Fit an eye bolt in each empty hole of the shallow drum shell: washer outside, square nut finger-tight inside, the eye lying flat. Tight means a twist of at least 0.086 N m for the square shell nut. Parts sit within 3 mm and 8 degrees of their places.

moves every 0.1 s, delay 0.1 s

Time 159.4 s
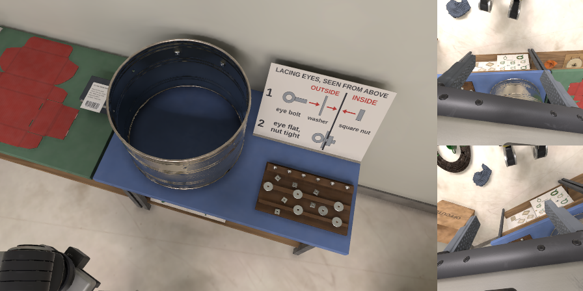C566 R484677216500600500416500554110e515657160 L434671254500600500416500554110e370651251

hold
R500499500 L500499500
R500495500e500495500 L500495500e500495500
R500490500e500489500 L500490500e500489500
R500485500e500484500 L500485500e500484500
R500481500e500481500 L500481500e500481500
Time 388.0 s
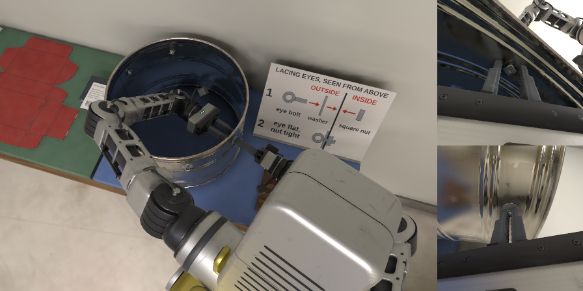C566 R513724353419500559468416455006e596684275 L510724355582500442453442434028e429678345

R500500500548500467500 L500500500454500533500
R500500500547500466500e503510494 L500500500453500533500
R500500500547500466500 L500500500453500532500
R500500500547500467500 L500501500454500532500
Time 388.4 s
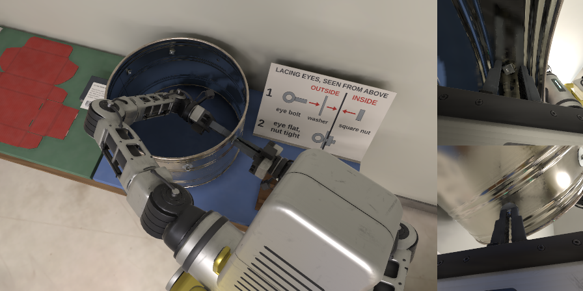C566 R513724353419501559443479421006e597688272 L510724355581500442489402484028e429677345

R500500500547500467500 L500501500454500533500e503496503
R500500500548500467500 L500500500454500533500
R500500499548500467500 L500500500454500532500
R500500500547500467500 L500500499454500532500
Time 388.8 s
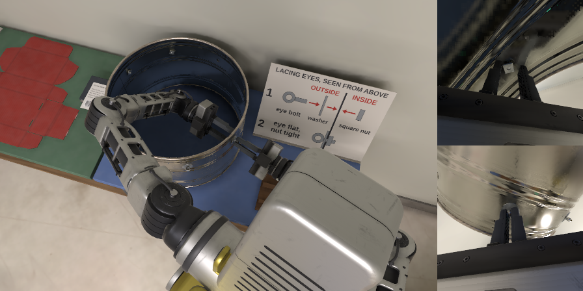C566 R513724353419500559454562437006e598695269 L510724355581501442536421550028e430676346

R500500500547500467500 L500500500454500532500
R500500500547500467500e499511494 L500500500453500533500
R500500500547500467500 L500500500453500533500e503495503
R500500500547500467500 L500499500454500532500
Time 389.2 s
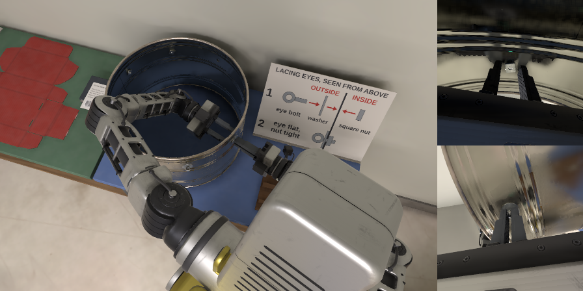C566 R513724353419501559506600507006e597702265 L510724355581500441558507581028e431675347

R500500500548500467500 L500499500454500532500
R500501500544500469500 L500501500457501530500
R500501500527500481500 L500500500473500518500
R500500500509500494500 L500500500491500507500
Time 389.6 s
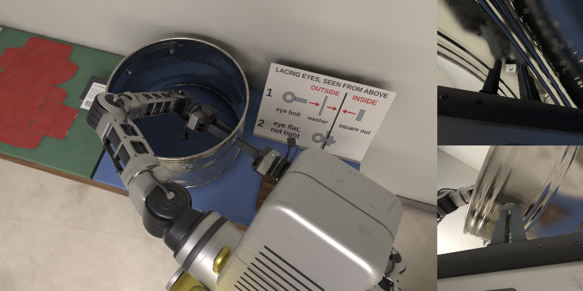C566 R513725353419500559542570558006e596706262 L510724355581499441544567559028e432674348

L500500500499500501500
R500500500500500500500 L500500500
L500500500500500500471
hold
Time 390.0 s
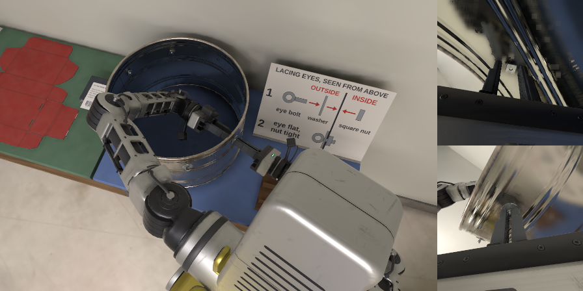C566 R513725353419500559544567560006e595707262 L510724355581500441542571557023e432674348

hold
hold
R500500500496500502500 L500500500503500497500
R500500500480500514500 L500500499519500486500
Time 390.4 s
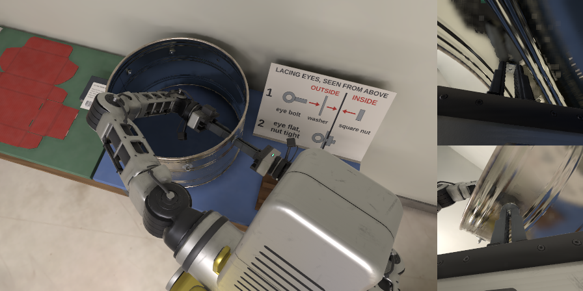C566 R513724353419500559543569559006e595707262 L510724355581499441543569558015e432674348

R500500500462500527500 L500500499537500474500
R500500500454500532500 L500499500545500469500
R500500500453500533500e505484509 L500500500546500468500
R500500500453500533500 L500500500546500467500e500500500
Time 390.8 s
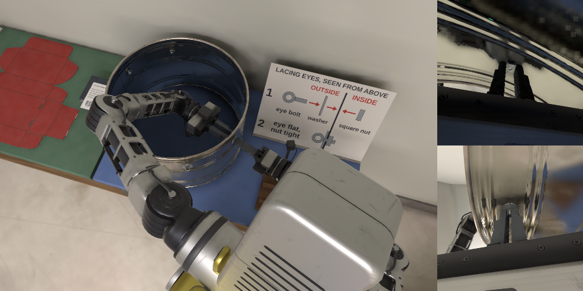C566 R513724353419500559508599512006e597704264 L510724354581500441558511580015e431675347

R500500500452500532500 L500500500546500467500
R500500500452500532500 L500499500546500467500
R500500500453500533500 L500500500547499468500
R500501500453500533500 L500500501547499468500
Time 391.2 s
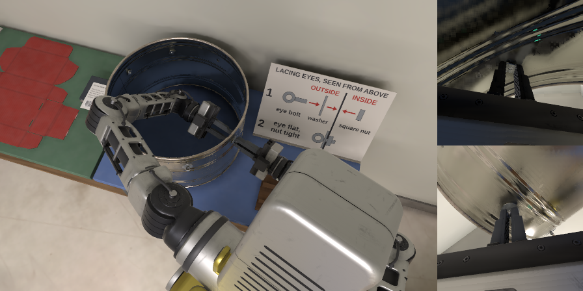C566 R513724353419500559460574445006e598697267 L510724354581500441543432559015e431676347

R500501500452500533500 L501499501546500467500
R500501500452500533500 L501499501546500467500
R500501500453500532500e498482510 L501499501546499467500
R499501500453499532500 L501499501546499467500e499499500
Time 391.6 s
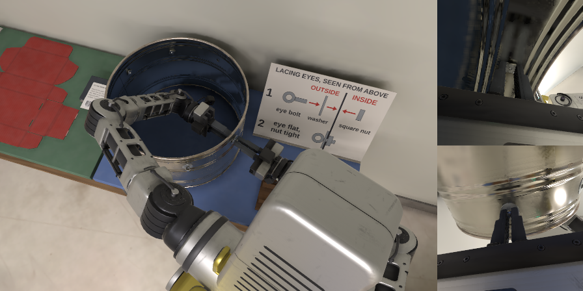C566 R513724353419499559441494419006e598692270 L510724354581501441498400496015e430677346

R499502500452499533500 L501499501546499467500
R499502499452500533500 L501499501546500467500
R499502499452500533500 L501499501546500467500
R499502499452499533500e495489506 L501498501546500467500
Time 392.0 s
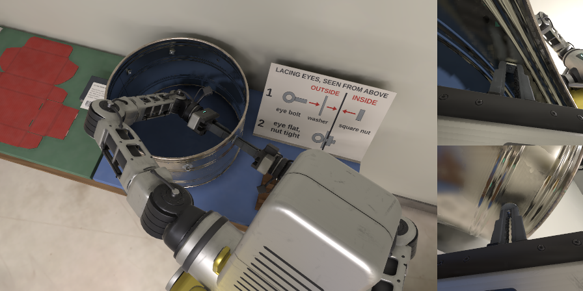C566 R513724353419499559465419452006e597686274 L510724354581501441454438436015e429677345

R499502499456499530500 L501498500543499469500
R499502499472500518500 L500499500526499480500
R499502499490500506500 L500498500509500493500
hold
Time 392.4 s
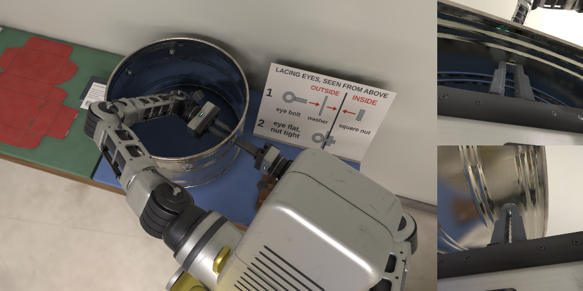C566 R513724353419500559500400500006e595682276 L510724354582500442442494419015e429678345

hold
L500499500499500499500
hold
L500499500499500499514
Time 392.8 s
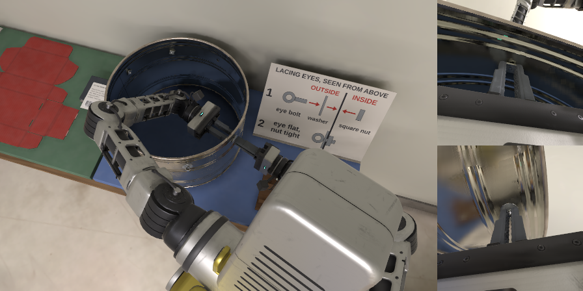C566 R513724353419499559501400500006e595682276 L510724354581500442442495419015e429678345

hold
L500500500
hold
hold
hold
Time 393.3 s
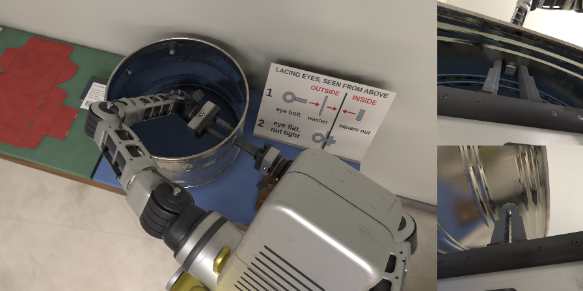C566 R513725353419500559500400500006e595682276 L511724354581499442442495419029e429678345

R500500500511500493500e499499501 L500500500490500508500
R500499500530500479500 L500500500471500521500
R500499500543500469500 L500500500458500529500
R500500500546499467500 L500500500455500532500
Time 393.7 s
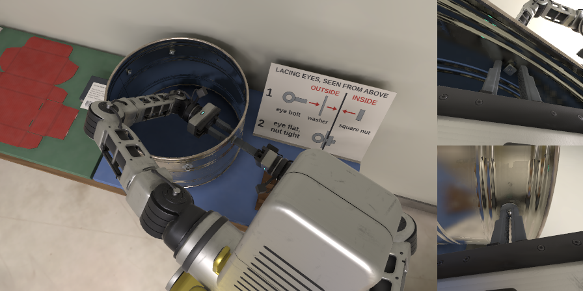C566 R513724353419500559479407471006e595683276 L511724354581500442447460425029e429678345

R500500500547500467500e503509495 L500500500454500533500
R500500500547500467500 L500500500454500533500
R500500500547500466500 L500500500454500532500e503496503
R500500500548500466500 L500500500454500532500
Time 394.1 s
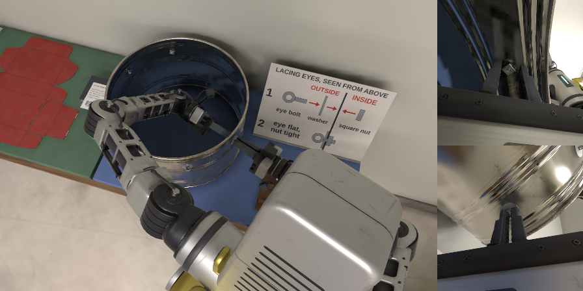C566 R513724353419500559445468423006e597687273 L511724354581501442483405475029e429677345

R500500500548500467500 L500500500454500533500
R500500500547500467500 L500500500453500533500
R500500500547500467500 L500500500453500533500
R500500500547500467500 L500500500454500532500
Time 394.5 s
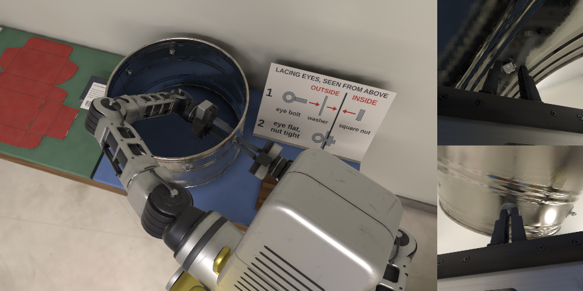C566 R513724353419500559450553431006e598694269 L510724354581500441531415543029e430676346

R500500500547500467500 L500500500454500532500e503496503
R500500500547500467500e499511494 L500500500454500533500
R500500500548500467500 L500500500454500533500
R500500500548500467500 L500500500454500532500
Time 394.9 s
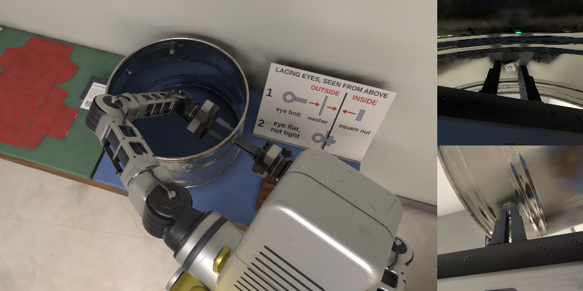C566 R513724353419500559493599490006e598700266 L511724354581500441558485580029e431675347

R500501500547500467500 L500500500454500532500
R500500500547500467500 L500500500454500533500
R500500500536500474500 L500500500464500525500
R500500500517500488500 L500500500483500512500
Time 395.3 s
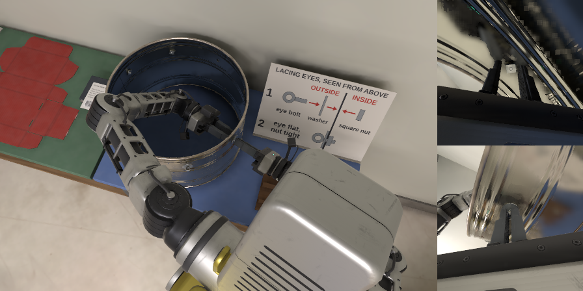C566 R513725353419500559539574554006e596705263 L511724354581500441546563563029e432674347

hold
hold
R500500500500500500500 L500500500500500499471
hold
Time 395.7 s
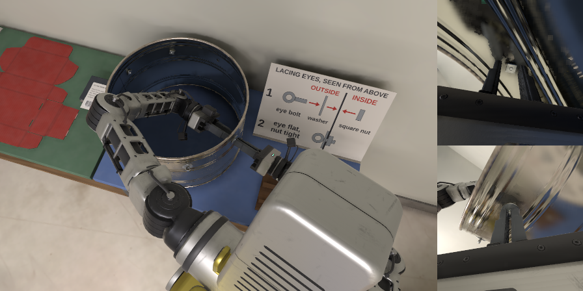C566 R513725353419500559544567560006e595707262 L511724354581500441542571557029e432674348

L500500500500500500500
hold
R500500500497500502500 L500499500503500498500
R500500500480500514500 L500499499520500486500
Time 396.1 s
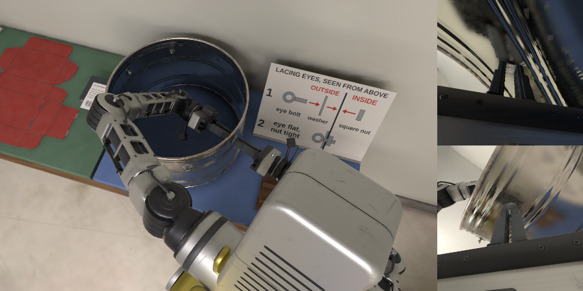C566 R513724353419500559543567560006e595707262 L511724354581500441542570558015e432674348

R500500500462500527500e504488507 L500500499537500474500e500500500
R500501500454500532500 L500500500544500469500
R500500501452500533500 L500500500546500468500
R500500500452500533500 L500500500546500467500
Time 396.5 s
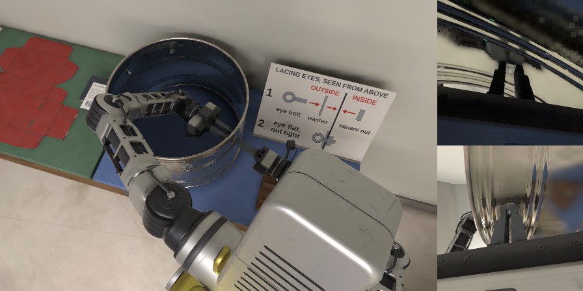C566 R513724353419499559501600502006e597701265 L511724354581500441559500581015e431675347

R500500500453500532500 L500500500546500467500
R500500500453500533500 L500500500547500467500
R500500500452500533500e501484509 L500500500547500467500
R500500500452500533500 L501500500546499468500
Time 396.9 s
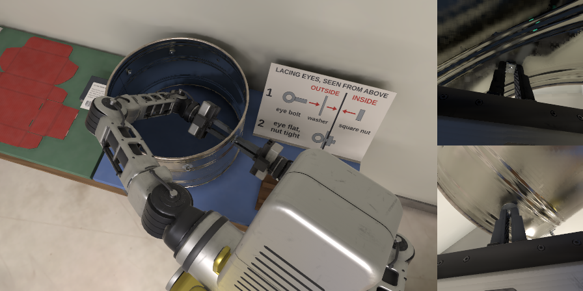C566 R513724353419500559460573445006e598697267 L511724354581500441543431558015e431676346

R500501500453500533500 L501499501546499468500
R499501500453500533500e498484509 L501499501546500467500e500500500
R499501500452499532500 L501499501546500467500
R500501499452499532500 L501499501546499467500
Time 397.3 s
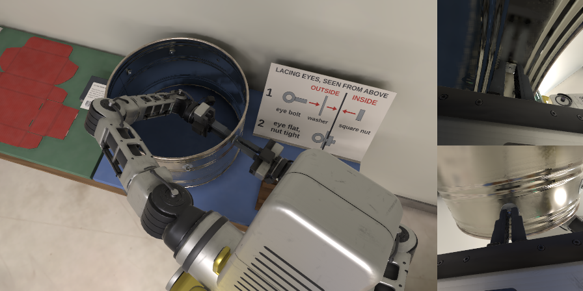C566 R513724353419499559441494419006e598691271 L511724354581501441498400496015e430677346

R499502499453500533500 L501499501546499467500
R499502500453500533500 L501499501546500467500
R499502499452499533500e495486508 L501498501546500467500
R499502499452499533500 L501498501546500467500
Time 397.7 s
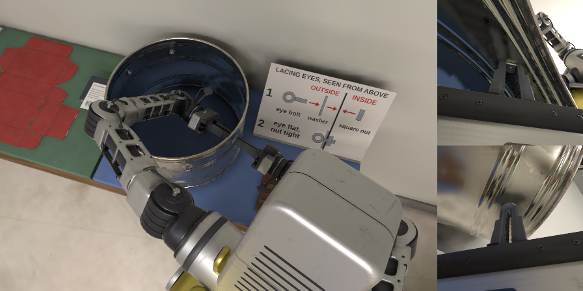C566 R513724353419499559466419452006e596686274 L511724354581501442455438436015e429678345

R499502499455499530500 L500498501543500469500e500500500
R499502499472499518500 L500498500526500480500
R499502499490500506500 L500498500509500492500
L501498500501500498500
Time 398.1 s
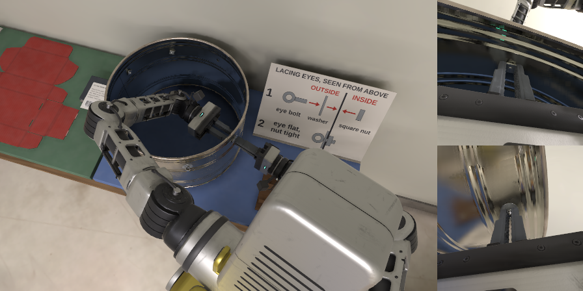C566 R513724353419500559500400500006e595681276 L511724354581500442442494419015e429678345

hold
hold
L500498500499500499514
hold
L500501500
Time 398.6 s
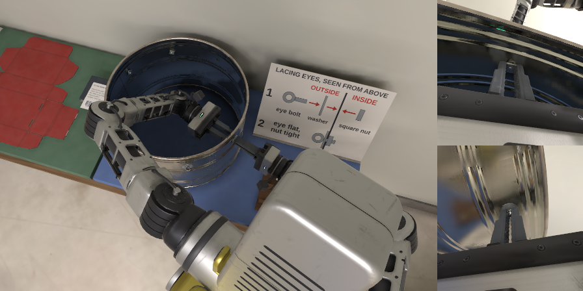C566 R513725353419500559500400501006e595682276 L511724354581499442442495419029e429678345

hold
R500500500
hold
R500500500504500498500 L500501500497500503500
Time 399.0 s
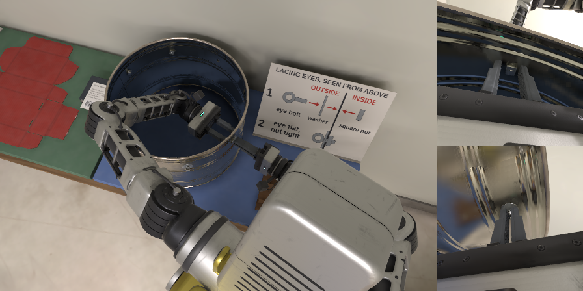C566 R513725353419500559500400500006e595682276 L511724354581499442442495419029e429679345

R500499500520500486500 L500500500481500514500
R500499500538500473500e503505497 L500500500463500526500
R500500500546500467500 L500500500455500531500
R500500500547500467500 L500500499454500532500
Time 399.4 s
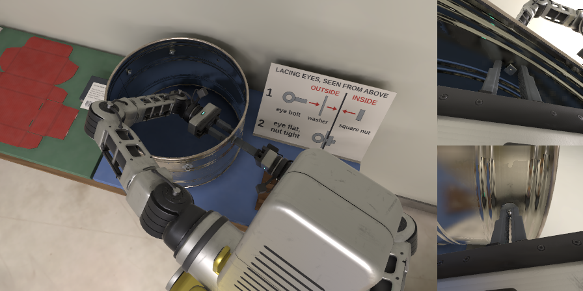C566 R513724353419500559479407471006e596683275 L511724354581500442447460425029e429678345

R500500500547500467500e503510494 L500500500454500533500
R500500500547500466500 L500500500454500533500
R500500500547500466500 L500500500454500533500
R500500500547500467500 L500500500454500532500
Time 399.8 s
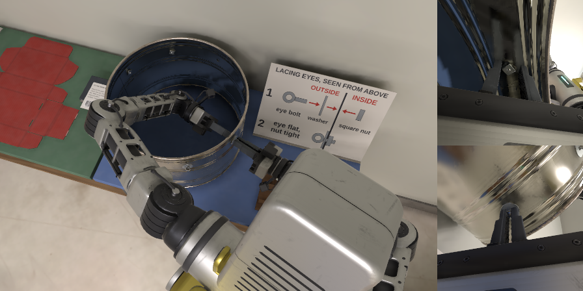C566 R513724353419500559444468423006e597688273 L511724354581500442483405475029e430677345

R500500500548500467500e502512493 L499500500454500532500e503496503
R500500500548500467500 L499500500453500533500
R500500500547500466500 L500500500454500533500
R500500500547500467500 L500500500454500532500
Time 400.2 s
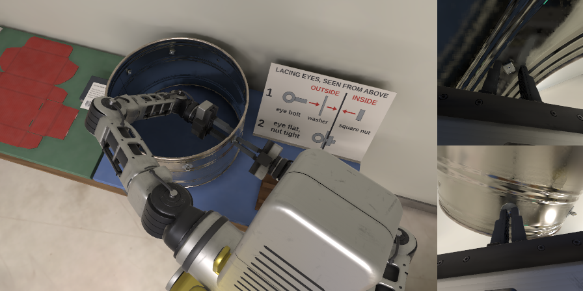C566 R513724353419500559450553432006e598694269 L511724354581500441531415543029e430676346

R500500500547500467500 L500500500454500532500
R500501500547500467500 L500500500454500533500
R500500500547500467500 L500500500454500533500e503496503
R500500500547500467500 L500500500453500532500
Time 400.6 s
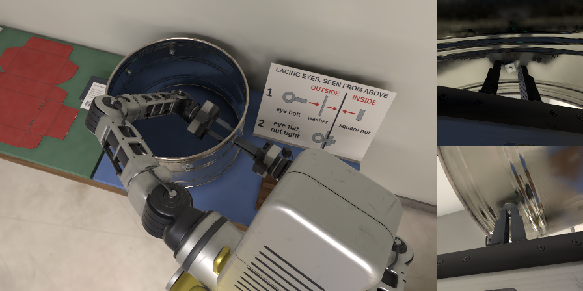C566 R513725353419500559493599490006e597700266 L511724354581500441558484580029e431675347

R500500500547500467500 L500499501453500532500
R500500500544500469500e497510494 L500500500457500530500
R500500500528500481500 L500500500474500519500
L500500500491500507500
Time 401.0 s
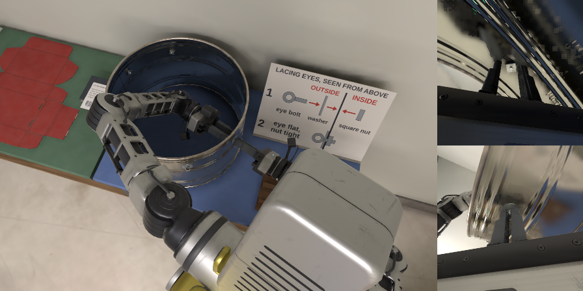C566 R513725353419500559540574554006e596705263 L511724354581499441546563563029e432674348

R500500500501500499500
hold
hold
L500500500500500499470
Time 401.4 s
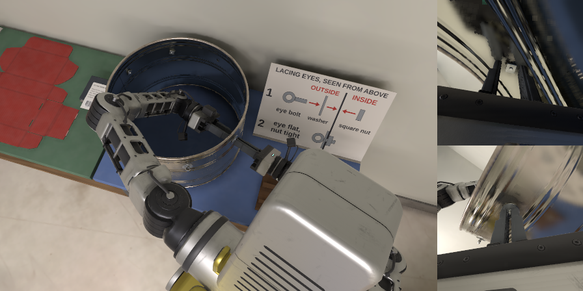C566 R513724353419500559544567560006e596706262 L511724354581500441541571557029e432674348

hold
hold
R500501500
R500501500497500502500 L500500500502500499500
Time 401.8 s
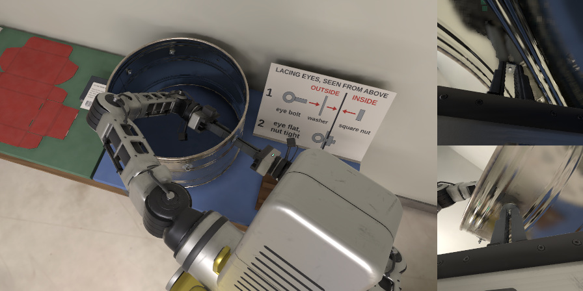C566 R513724353419500559544567560006e596706262 L511724354581499442542570557015e432674348

R500501500480500514500 L500500500513500491500
R500500500462500527500 L500499500525500482500
R500500500454500532500 L500499500530500479500
R500500500453500533500 L500500500531500478500
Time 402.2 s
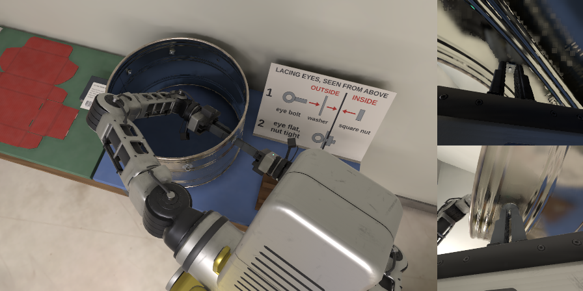C566 R513724353419499559526589537006e596704263 L511724354581500441550552569015e432675347

R500501500452500533500e503483510 L500500499531500478500
R500501500452500533500 L500500500531500478500
R500500500453500532500 L500499500531500478500
R500500500453500532500 L500500500531500478500e500499500
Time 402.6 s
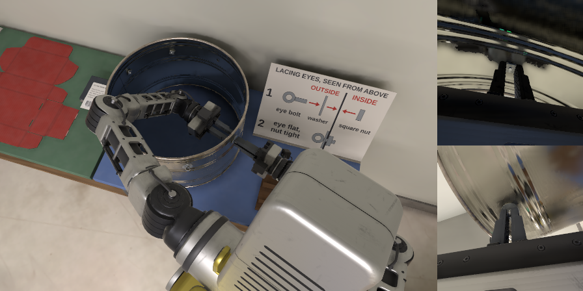C566 R513724353419500559470587460006e598697268 L511724354581500441559489580015e431676347

R500500500452500533500 L500499500531500478500
R500501500452500533500 L501499501531500478500
R500501500453499533500 L500500500531499478500
R500501500453499533500e497483510 L500500500531499478500
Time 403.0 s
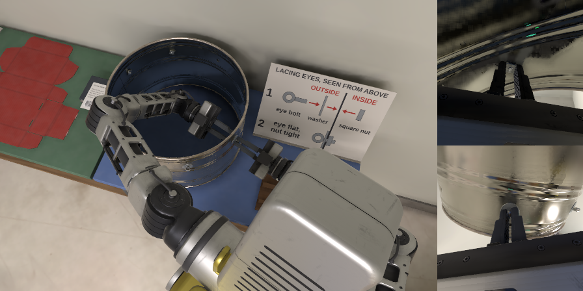C566 R513724353419500559442516420006e598691271 L511724354581500441546436562015e431676346

R500501500452500533500 L500499501531500478500
R499501500452500533500 L500499501531500478500
R500501499453499533500 L501499501531499478500
R500501499453499532500e496486507 L501500501531499478500
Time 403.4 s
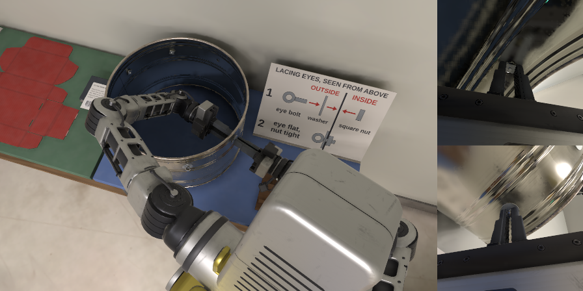C566 R513724353419499559452443434006e597686274 L511724354581501441522407529015e430677346

R499501499452499532500 L500499501531500478500
R499502499455500531500 L500499501532500477500
R499502499472500519500 L501500501536499474500e500499500
R499502499490499506500 L501500501539499471500
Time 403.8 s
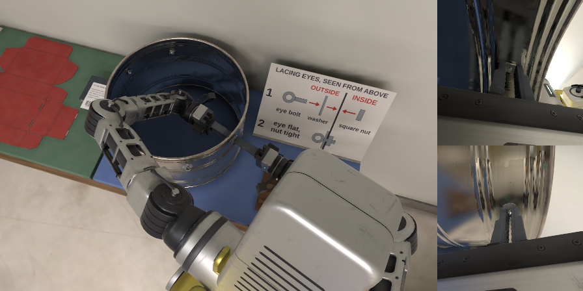C566 R513724353419500559494401492006e595682276 L511724354581501441488402482015e430677345

L501499501541500470500
L501499501542500470500
L501498500542500470500
L500498500542500470500
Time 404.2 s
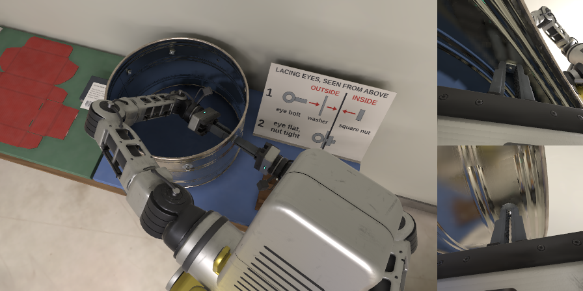C566 R513724353419500559501400500006e595682276 L511724354581500442452444433015e429678345

L500498500542500470500
L500498500541500470500
L501499500537500472500e502500502
Re499498501 L501499500532500476500
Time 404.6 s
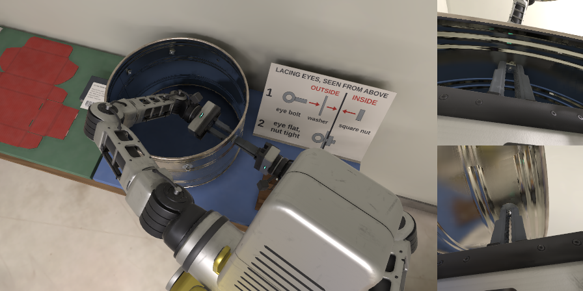C566 R513724353419500559501400500006e595682276 L511724354581501442443517420015e429679344

L501499500525500482500
L501499500518500487500
L501499500511500492500
L501500500
